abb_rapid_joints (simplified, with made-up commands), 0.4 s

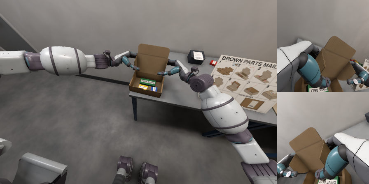R joints 48 39 -31 116 55 -35 67, 699 -26 940, 6 93 -37, 100 -6 0, 70, tips 22 12 154, 30 102 154, 5 102 154. L joints 102 65 -101 109 20 7 130, 705 132 942, -4 -93 -37, -100 5 -1, 69, tips 21 -13 153, 30 -102 155, 5 -102 154. Torso joints 438. Base. Camera 204 17 1379, 53 13 -84, 23 -97 0
T_ROB_R: MoveAbsJ [47.6,39.2,-31.4,115.6,55.4,-35.2,67.2], v10, fine, tool0;
T_ROB_R: g_MoveTo 70.0;
T_ROB_R: Set_thumb [21.6,11.9,153.7];
T_ROB_R: Set_index [30.1,102.3,154.4];
T_ROB_R: Set_middle [5.5,102.2,154.3];
T_ROB_L: MoveAbsJ [102.1,64.7,-101.2,108.9,19.7,7.0,129.6], v10, fine, tool0;
T_ROB_L: g_MoveTo 68.7;
T_ROB_L: Set_thumb [21.5,-13.1,153.0];
T_ROB_L: Set_index [29.5,-102.0,154.9];
T_ROB_L: Set_middle [5.3,-102.4,154.2];
Set_torso [438.3];
Set_base [0.0,0.0,0.0];

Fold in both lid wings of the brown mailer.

T_ROB_R: MoveAbsJ [47.4,46.8,-30.2,118.4,57.5,-36.7,65.8], v150, fine, tool0;
T_ROB_R: g_MoveTo 69.3;
T_ROB_R: Set_thumb [21.5,13.2,153.4];
T_ROB_R: Set_middle [5.5,102.3,154.2];
T_ROB_L: MoveAbsJ [117.2,66.7,-117.6,106.7,14.2,12.3,133.4], v200, fine, tool0;
T_ROB_L: g_MoveTo 68.9;
T_ROB_L: Set_thumb [21.5,-12.9,153.0];
T_ROB_L: Set_index [29.5,-102.1,154.9];
T_ROB_L: Set_middle [5.3,-102.5,154.1];
Set_torso [439.2];
Set_base [-0.1,-0.2,0.0];
